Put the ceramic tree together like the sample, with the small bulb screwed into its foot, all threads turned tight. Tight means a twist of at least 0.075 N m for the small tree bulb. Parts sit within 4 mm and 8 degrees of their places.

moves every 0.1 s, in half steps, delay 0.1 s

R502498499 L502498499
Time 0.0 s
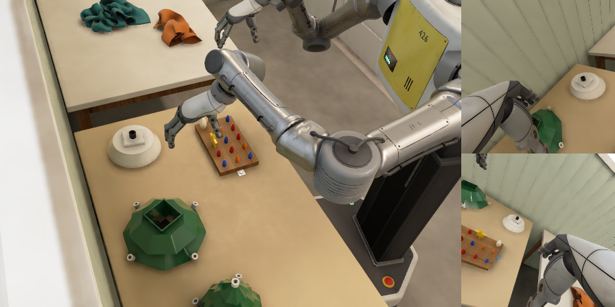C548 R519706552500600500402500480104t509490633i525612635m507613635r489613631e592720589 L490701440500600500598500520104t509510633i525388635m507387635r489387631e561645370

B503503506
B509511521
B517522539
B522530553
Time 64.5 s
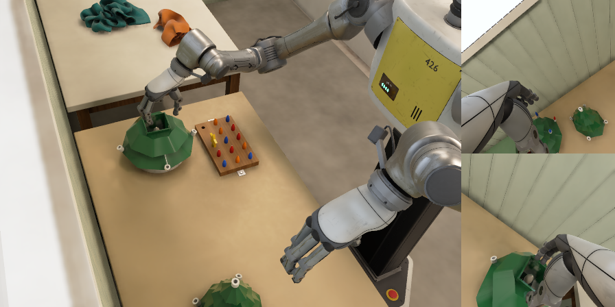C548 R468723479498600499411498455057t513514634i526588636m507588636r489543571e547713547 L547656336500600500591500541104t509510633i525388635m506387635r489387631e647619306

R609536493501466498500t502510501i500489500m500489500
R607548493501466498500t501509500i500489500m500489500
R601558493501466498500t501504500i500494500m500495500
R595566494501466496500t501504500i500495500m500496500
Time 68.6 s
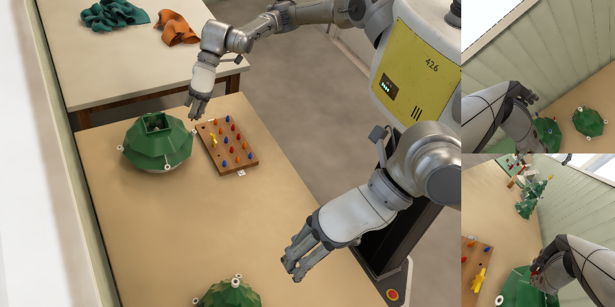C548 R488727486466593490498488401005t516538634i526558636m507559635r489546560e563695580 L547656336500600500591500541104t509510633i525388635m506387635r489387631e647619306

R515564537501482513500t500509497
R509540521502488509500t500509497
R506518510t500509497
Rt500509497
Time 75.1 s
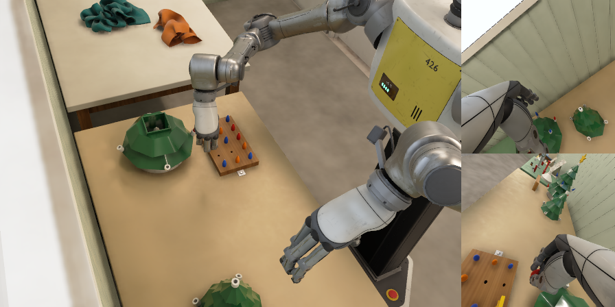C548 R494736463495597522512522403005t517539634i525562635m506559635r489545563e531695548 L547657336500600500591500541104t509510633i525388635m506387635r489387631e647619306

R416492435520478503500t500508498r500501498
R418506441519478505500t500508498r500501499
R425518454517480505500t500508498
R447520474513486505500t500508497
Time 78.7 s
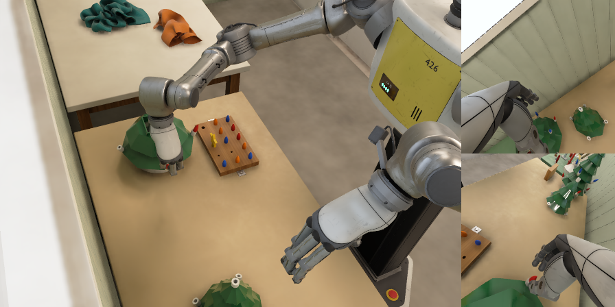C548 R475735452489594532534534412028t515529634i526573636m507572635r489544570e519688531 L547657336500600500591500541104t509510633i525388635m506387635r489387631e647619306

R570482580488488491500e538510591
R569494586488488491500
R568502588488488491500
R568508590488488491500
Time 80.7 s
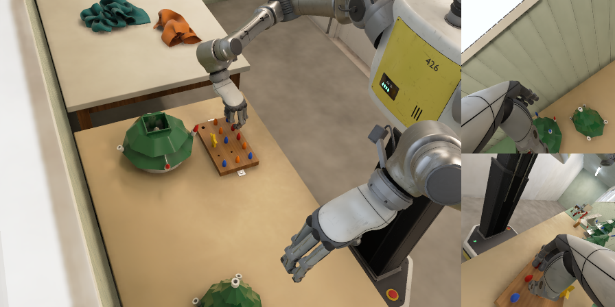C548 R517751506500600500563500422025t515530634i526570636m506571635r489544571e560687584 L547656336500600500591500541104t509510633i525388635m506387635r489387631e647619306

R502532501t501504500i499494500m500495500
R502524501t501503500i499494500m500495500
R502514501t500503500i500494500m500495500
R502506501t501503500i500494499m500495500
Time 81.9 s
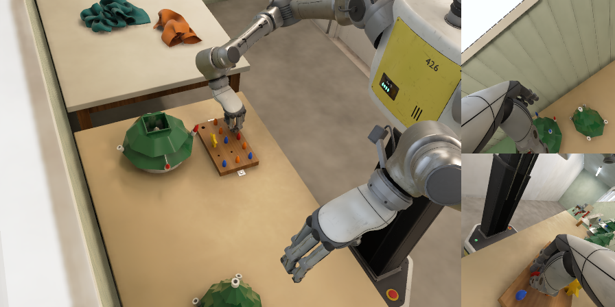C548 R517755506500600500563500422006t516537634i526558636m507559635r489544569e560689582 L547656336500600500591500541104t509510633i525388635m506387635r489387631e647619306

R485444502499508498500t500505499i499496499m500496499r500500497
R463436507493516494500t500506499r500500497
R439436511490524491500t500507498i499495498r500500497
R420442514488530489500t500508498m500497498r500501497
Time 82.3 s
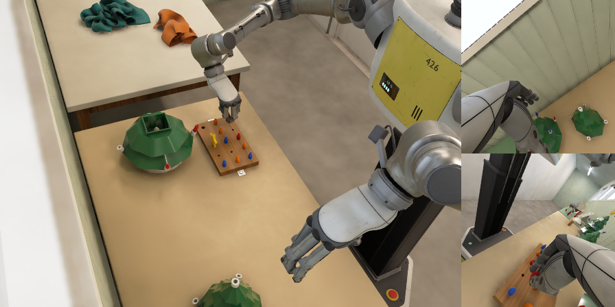C548 R510743507504600496554495416005t516536635i526558636m507558635r489544565e557684584 L547656336500600500591500541104t509510633i525388635m506387635r489387631e647619306

R411452516488532489500t500507498i499496498
R407464517488530489500t500507498
R404470518488530489500t500507498r500501499
R402476518488532489500t500506498i499497499m500498499
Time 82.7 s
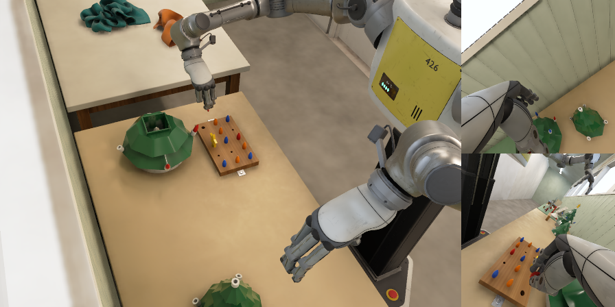C548 R490735510511598486533483407005t516537634i526558635m507559635r489545563e550683579 L547656336500600500591500541104t509510633i525388635m506387635r489387631e647619306

R402482518488532489500t500507498i499496499m500497499
R401490516488532491500t500508498
R401494514488532491500t500509497i499495498r500501499
R400502511490532491500t500508498m499496498r500501498
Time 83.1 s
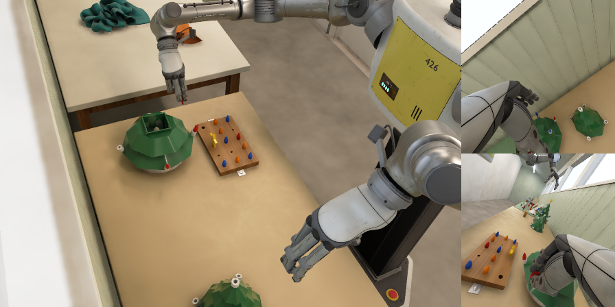C548 R469732513515595473509472404005t516537634i526558636m507559635r489546562e540684570 L547656336500600500591500541104t509510633i525388635m506387635r489387631e647619306

R400510509490532491500t500508498
R410522503492530492500t500508498
R424530499492528492500t500508498
R448528495495520495500t500508498
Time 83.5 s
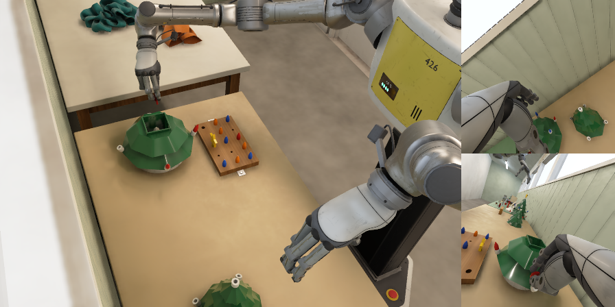C548 R450736514516591462486464408005t516537634i526557635m506558635r489547561e527684554 L547656336500600500591500541104t509510633i525388635m506387635r489387631e647619306

R473520493499512498500t500508498m500497499
R491510496t500508498
Rt500507498
Rt500505498i499497499m500498499r500500501
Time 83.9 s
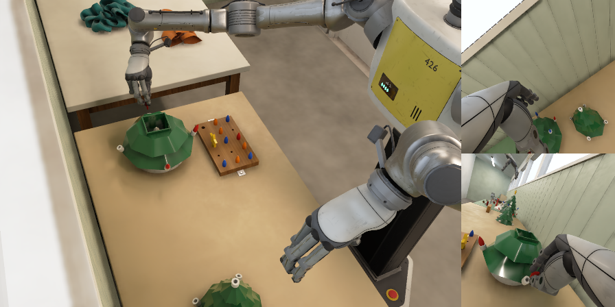C548 R446739513515591461481464409005t516537634i526558635m506559635r489547561e523683549 L547656336500600500591500541104t509510633i525388635m506387635r489387631e647619306

Rt500505498r500499501
Rt500506498r500499502
Rt500506499
R504498499t499506499i499496499
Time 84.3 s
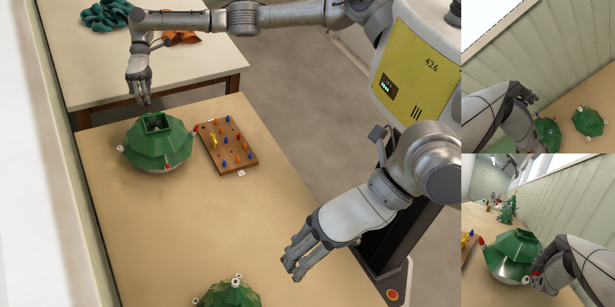C548 R446739513515591461481464409005t516537634i526558636m507559635r489546562e523683549 L547656336500600500591500541104t509510633i525388635m506387635r489387631e647619306

R505496497t499506499
Rt499506498
R504496499t499506498
Rt499506498
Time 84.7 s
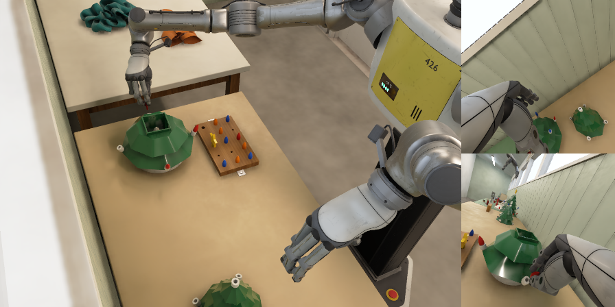C548 R446739513515591461481464409005t516537634i526558636m507559635r489546563e524683549 L547656336500600500591500541104t509510633i525388635m506387635r489387631e647619306

Rt499506498
R504500499t499506498
R505504495504500501500t499506498
R508510492506500502500t499506498
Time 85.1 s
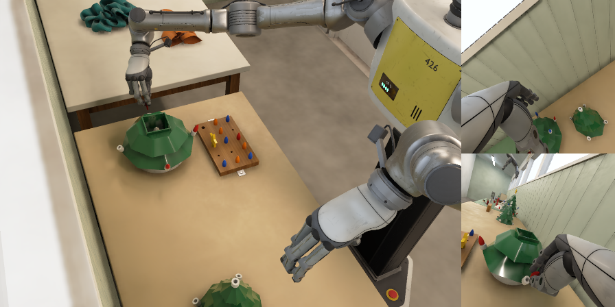C548 R446740512515591462481465408005t516537634i526558636m507559635r489546563e524683549 L547656336500600500591500541104t509510633i525388635m506387635r489387631e647619306

R509514490506500502500t499506498
R509516490t499506498
R507516489t499506498
R506516491t499506499
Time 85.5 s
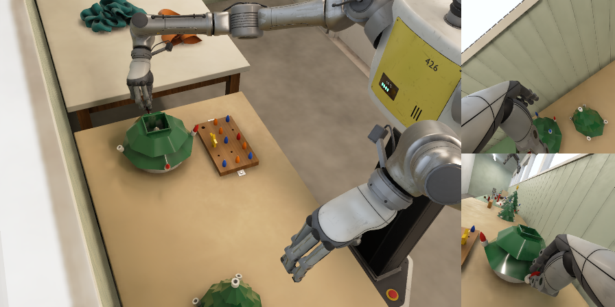C548 R447743511514592464481467407005t516537634i526558636m507559635r489546563e525686550 L547656336500600500591500541104t509510633i525388635m506387635r489387631e647619306

R505510495t499506499
R505504497t499506499
Rt499506498
Rt499506498
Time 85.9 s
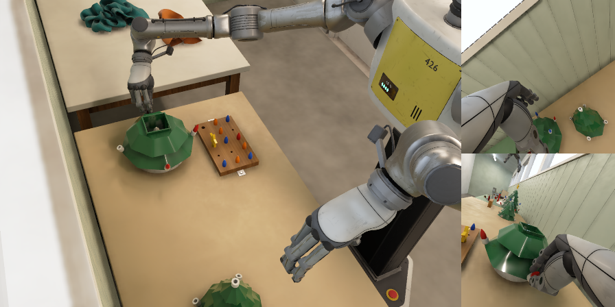C548 R447745510514592464481467407005t516537634i526558636m507559635r489546563e525687549 L547656336500600500591500541104t509510633i525388635m506387635r489387631e647619306

Rt499506498
Rt499506498
R502498499500502500500t499503499i499498499m500499499
Rt500500501i500499500m500499500
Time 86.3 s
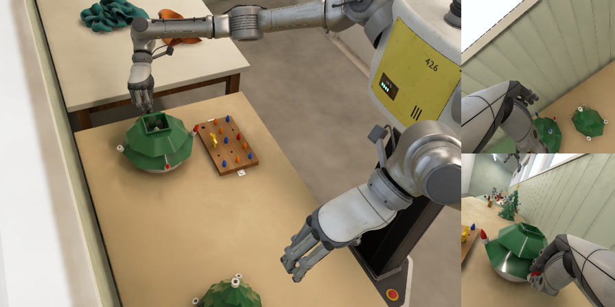C548 R447745510514592464481467408005t516537634i526558636m507559635r489546563e525687549 L547656336500600500591500541104t509510633i525388635m506387635r489387631e647619306

R504498501500502500500t500499500i500501500m500501500
Ri500501500
Rt500499500i500502500m500502500
Rt500499500i500502500m500502500
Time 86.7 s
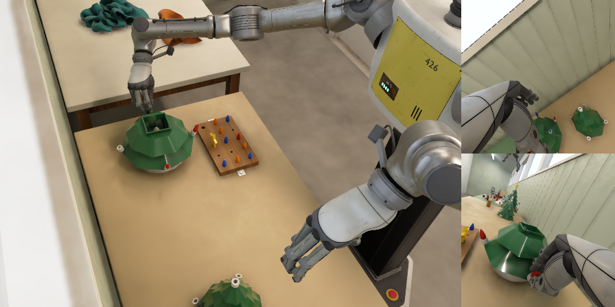C548 R447745510514592464480467408008t516535634i526559636m507560635r489546563e526687549 L547656336500600500591500541104t509510633i525388635m506387635r489387631e647619306

R502494501t499495500i500506500m500506500
R501486504t499493500i500511500m500510500r500499504
R506470510502498501500t499492500i500512500m500511500r500499506
R512452516504496501500t499495500m500507500r500499506e506480531
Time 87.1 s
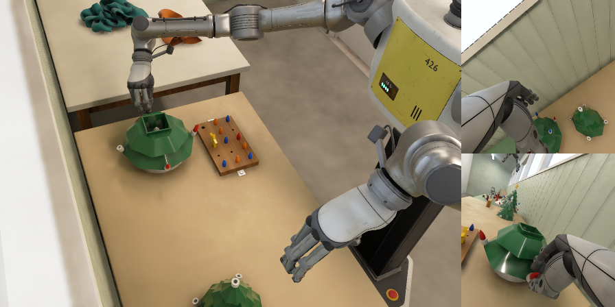C548 R447743511514592465480468407024t515529634i526569636m507570635r489545566e526686551 L547656336500600500591500541104t509510633i525388635m506387635r489387631e647619306

R533442515505488505500t500499500r500499505
R563442506506480508500t500501500
R589456492508472508500t500502500
R603472484508468508500
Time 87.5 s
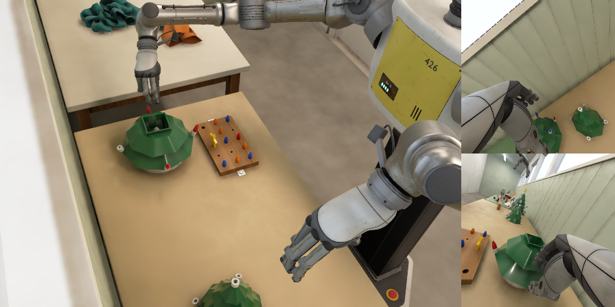C548 R458732512513595472494472404029t515528634i526573636m507572635r489544571e535684565 L547656336500600500591500541104t509510633i525388635m506387635r489387631e647619306

R609486477508468510500
R611494471508468510500
R611502469508468508500
R609508469510468509500e535494532
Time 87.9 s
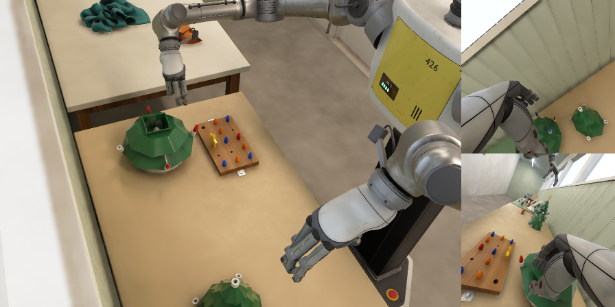C548 R481731507511598481518480404028t515529634i526573636m507572635r489544571e546684576 L547656336500600500591500541104t509510633i525388635m506387635r489387631e647619306

R609516469510468509500
R608522468508466508500
R605528469508466508500
R603536469510468509500
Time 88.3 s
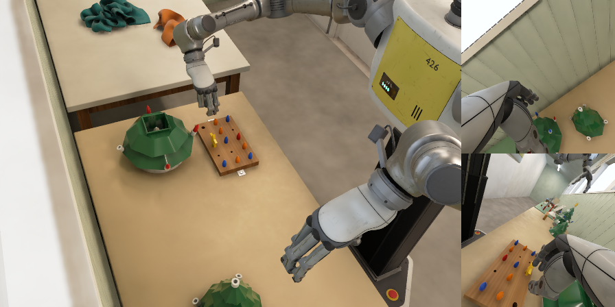C548 R502736501507599491541489410028t515529634i526573636m507572635r489544571e553683581 L547656336500600500591500541104t509510633i525388635m506387635r489387631e647619306

R596542471510470509500
R585550475508470508500
R565546480506476508500
R543534486505484505500
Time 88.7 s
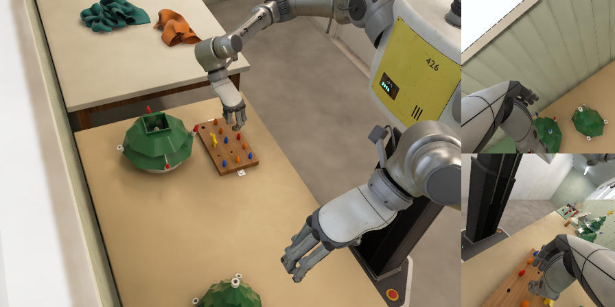C548 R519746496501600499559498419028t515529634i526573636m507572635r489544571e556687581 L547656336500600500591500541104t509510633i525388635m506387635r489387631e647619306

R522520495503492503500
hold
hold
hold
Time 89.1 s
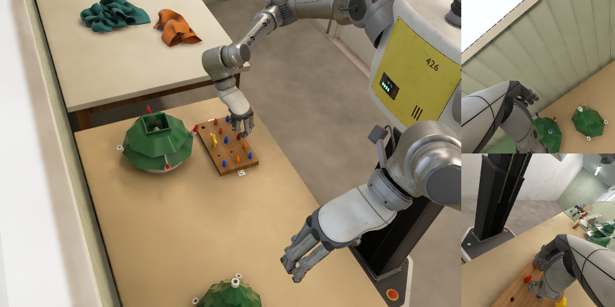C548 R522748496500600500562500422028t515529634i526573636m507572635r489544571e557689581 L547656336500600500591500541104t509510633i525388635m506387635r489387631e647619306

hold
hold
R500500500
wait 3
R501510502500498500500t501504500i500495500m500497500
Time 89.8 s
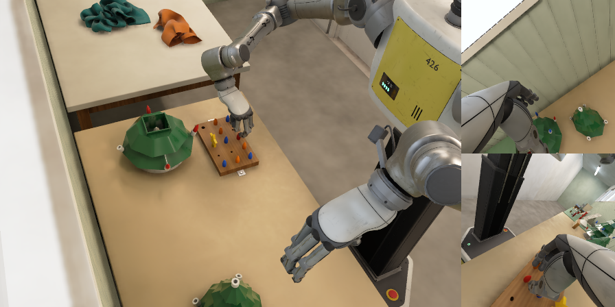C548 R522749495500600500562500422028t515529634i526573636m507572635r489544571e557689581 L547656336500600500591500541104t509510633i525388635m506387635r489387631e647619306

R503522503t501505500i500493500m500495500
R501532502499498502500t501505500i500493500
R501534502t501505500i500493499m500495500
R501526502t501504500i500493499m500495500
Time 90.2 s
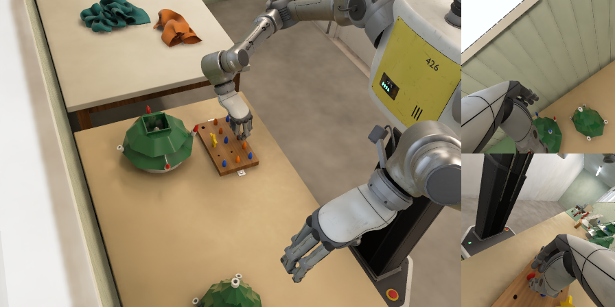C548 R522755496500600500563500422016t516534634i526565636m507567635r489544571e558692579 L547656336500600500591500541104t509510633i525388635m506387635r489387631e647619306

R502516501t501504500i500494500m500495500
R502508501t501504500i499495500m500495500
R502502501t501504500i499499500m500495500
Rt500499500i499500500m500495500
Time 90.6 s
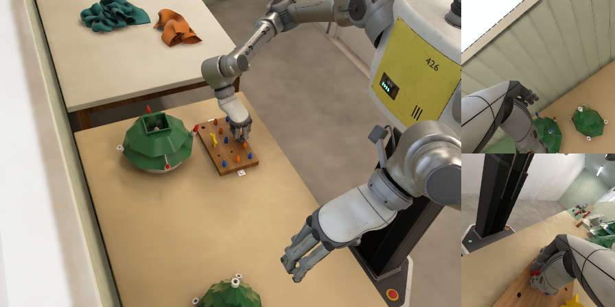C548 R522757496500600500563500422007t516538635i526560636m507561636r489544571e558693579 L547656336500600500591500541104t509510633i525388635m506387635r489387631e647619306

R502498501m500495500
R502490501t501505499i500496499m500499499
R499478502t501509497i499495498m500499498r500500497
R495458503500504500500t501508498i500496499
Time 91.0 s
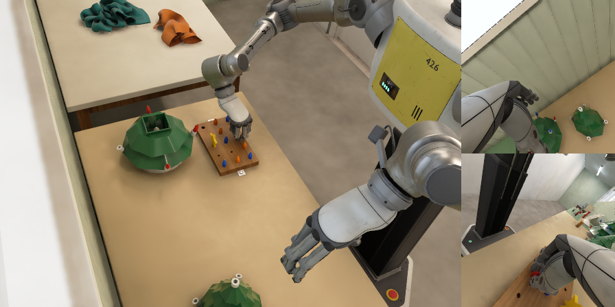C548 R522755496500600500563500422006t516538635i526560636m507560636r489544570e558692579 L547656336500600500591500541104t509510633i525388635m506387635r489387631e647619306

R488438505502512499500t501508498r500500497
R475422510505522497500i499496499m500498499r500500497
R463416513507530498500t501507498i498495498m500497499r500500497
R453418515509536496500t501508498i498494498r500500497
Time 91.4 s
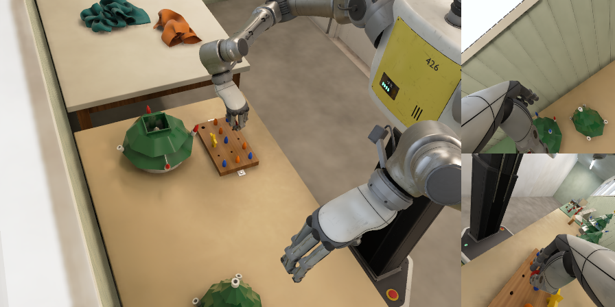C548 R517740498501600503551502414005t517539634i526560636m507560635r489544566e555683583 L547656336500600500591500541104t509510633i525388635m506387635r489387631e647619306

R446420515509538496500i499493498m500496499r500501497
R442422516509536496500t501509498m500497499r500501497
R439426513509536498500t501506498i499495498m500498499
R433430511511538499500r500501499
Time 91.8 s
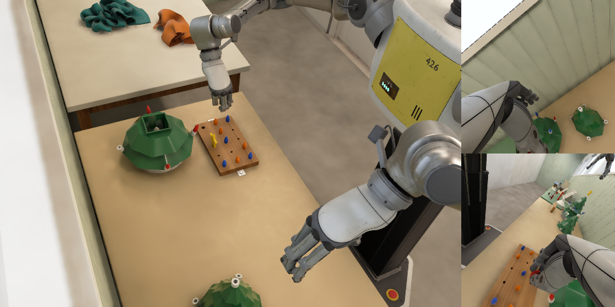C548 R504724501505599509527508404005t517539635i526560636m507559635r489545563e550674584 L547656336500600500591500541104t509510633i525388635m506387635r489387631e647619306

R430432509511538499500
R426438506509538496500t501507498
R421444502509538498500
R416452497511536499500
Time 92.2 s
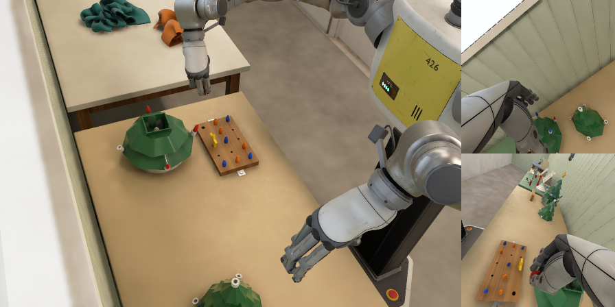C548 R489711502511598514500514401005t517539634i526560636m507559635r489545562e542668580 L547656336500600500591500541104t509510633i525388635m506387635r489387631e647619306

R414458490511536499500
R411470483511538499500t501508498i499495498
R409480478511538499500t501509497i498494498
R411494471511536499500r500501499
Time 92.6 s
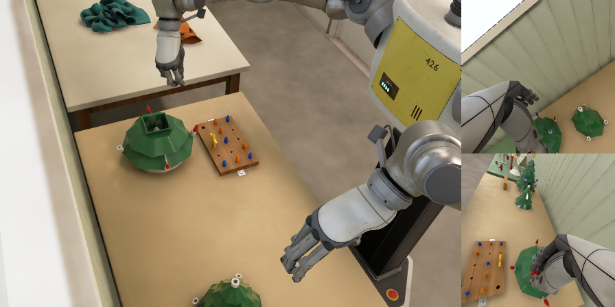C548 R470705500518597518474522406005t517539634i526560636m507560635r489545562e531666570 L547656336500600500591500541104t509510633i525388635m506387635r489387631e647619306

R412506465510536501500t501509497m500497499
R416520457510538501500r499501498
R421532455510538501500
R428542452510536501500
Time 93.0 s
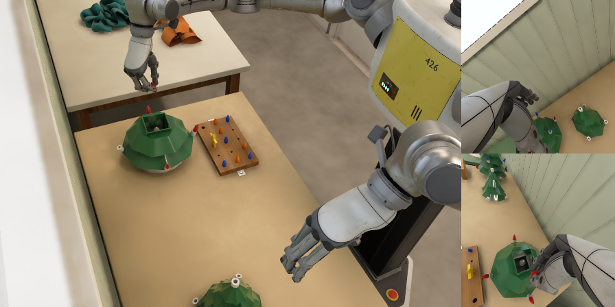C548 R452708492526595519450529419005t517539634i526560636m507560635r489547561e520668554 L547656336500600500591500541104t509510633i525388635m506387635r489387631e647619306

R432548451512536501500
R436556450512536501500
R443562448510536501500
R450566448510538501500
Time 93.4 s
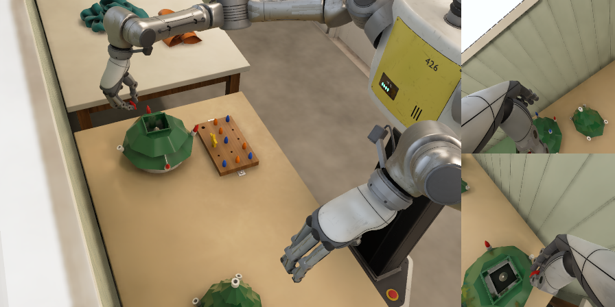C548 R438719481533593518431536437005t517539634i526560636m507559635r488547560e513671535 L547656336500600500591500541104t509510633i525388635m506387635r489387631e647618306

R453570449510538501500
R456572453512536501500
R462570457510532501500
R472556466508524502500
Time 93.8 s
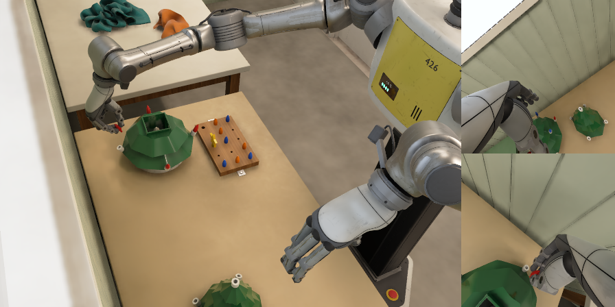C548 R428733471539591515418542460005t517539634i526560636m507559635r488547560e509672512 L547656336500600500591500541104t509510633i525388635m506387635r489387631e647618306

R483538477506516502500
R494520490503508503500
hold
R505502503501500502500t501507498m500498499
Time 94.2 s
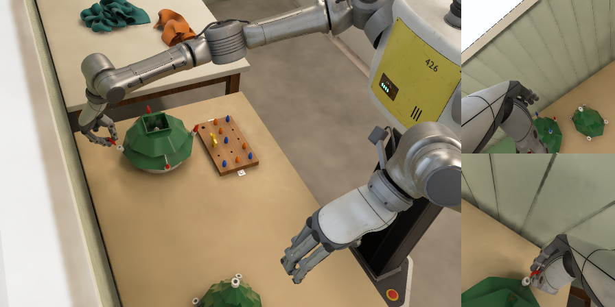C548 R425739468540591514415542468005t517539634i526560636m507559635r488547560e509671501 L547656336500600500591500541104t509510633i525388635m506387635r489387631e647618306

Rt501506499i499494498m500499499r501500501
Rr501499502
hold
Ri499495498
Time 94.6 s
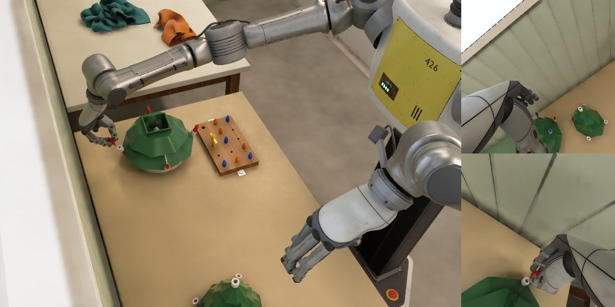C548 R425739468539591515415542468005t517539635i526560636m507560635r489546562e509671501 L547656336500600500591500541104t509510633i525388635m506387635r489387631e647618306

R508496502
R509496504
R509498504
hold
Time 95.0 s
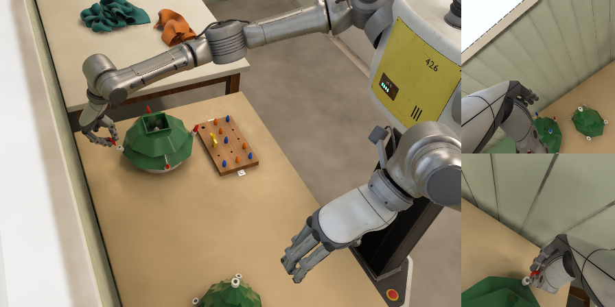C548 R426739468539591515415542468005t517539635i526560636m507560635r489546562e509672503 L547656336500600500591500541104t509510633i525388635m506387635r489387631e647618306

hold
hold
R507502504
R509508504
R511514507
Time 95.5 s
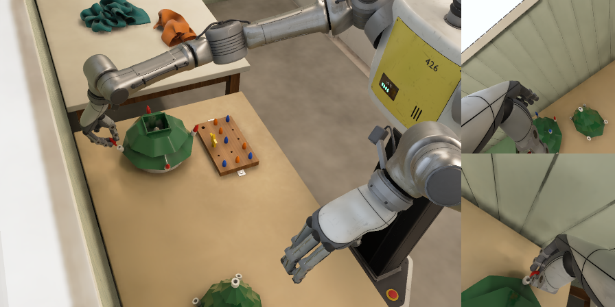C548 R426740469539591515415542468005t517539635i526560636m507560635r489546562e509673503 L547656336500600500591500541104t509510633i525388635m506387635r489387631e647618306

R513518507502500501500
R513518505
R513518505
R511512505
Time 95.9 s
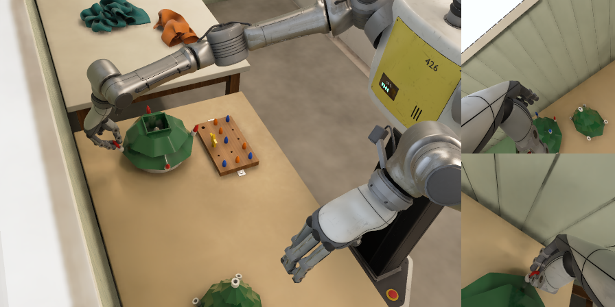C548 R428744469539591516415542468005t517539635i526560636m507560635r489546562e510676505 L547656336500600500591500541104t509510633i525388635m506387635r489387631e647618306

R509508504
hold
hold
hold
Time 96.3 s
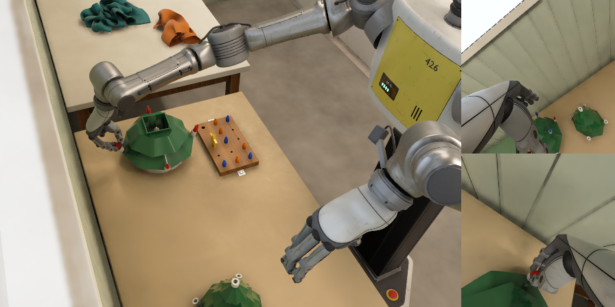C548 R429745470539591516415542468005t517539635i526560636m507560635r489546562e510677506 L547656336500600500591500541104t509510633i525388635m506387635r489387631e647618306

Rt501505499i499496499m500499500r500500501
R504500501499502502500t501502500i500499500r500500501
Rt500499500i500501500m500501500r500500499
Rr500500499
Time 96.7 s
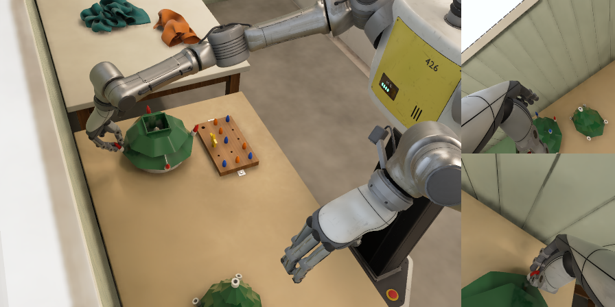C548 R428745470539591515414542469006t516538635i526561636m507560635r489546563e511678507 L547656336500600500591500541104t509510633i525388635m506387635r489387631e647618306

Rt500499500i500501500m500501500
R503496503t500499500i500501500m500502500
R501490502t500497500i500503500m500504500
R499480498t499494499i500508499m500508500r500499503
